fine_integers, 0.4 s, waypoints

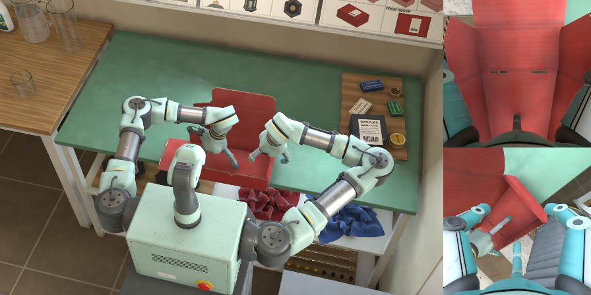R 454 -132 160, 33 18 -93, -91 -20 -37, 101, tips 0 -58 147, 51 29 147, -50 29 147. L 476 88 28, -3 29 -96, 87 48 12, 142, tips 0 108 127, 99 -57 125, -95 -55 129. Base. Camera -618 -270 1553, 59 16 -79, 25 -97 -1
45420,-13235,16016,-21833,17138,-2141,10074,0,-5834,14696,5110,2941,14677,-5006,2889,14684,47570,8824,2817,-14758,-25577,-3535,14210,0,10835,12734,9946,-5721,12510,-9479,-5516,12893,0,0,0

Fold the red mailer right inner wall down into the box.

51462,-13203,17306,-22622,15388,-2727,10029,0,-5808,14697,5017,2943,14676,-4982,2884,14665,47403,9001,2176,-14737,-25247,-3769,14210,0,11334,12182,9672,-5559,12684,-9279,-5416,13093,-1,-5,1
